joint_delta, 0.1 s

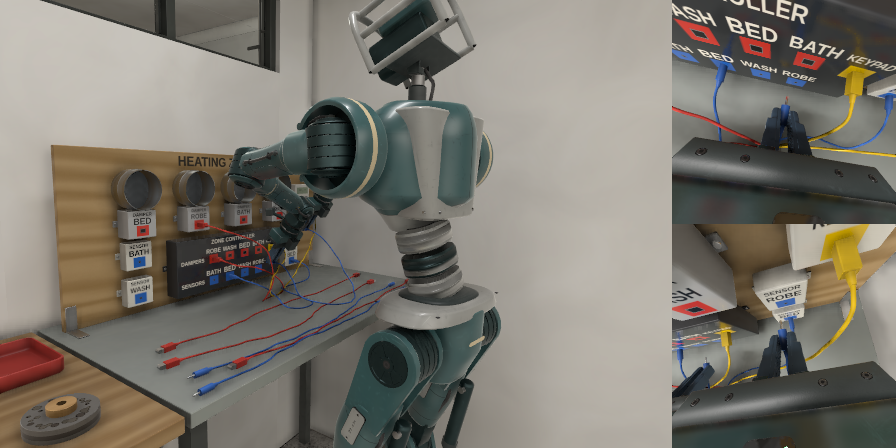R joints 100 40 -119 84 -104 40 -135, 640 -221 985, 56 12 -82, 19 -98 -1, 11. L joints 84 -2 -113 69 -125 67 -83, 581 -32 901, 56 11 -82, 19 -98 -1, 11. Torso joints 452. Base. Camera -494 762 1188, 70 -70 -13, -71 -71 2

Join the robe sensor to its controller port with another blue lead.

R465471506432520475461489 L465470493404498452459489 B500500500
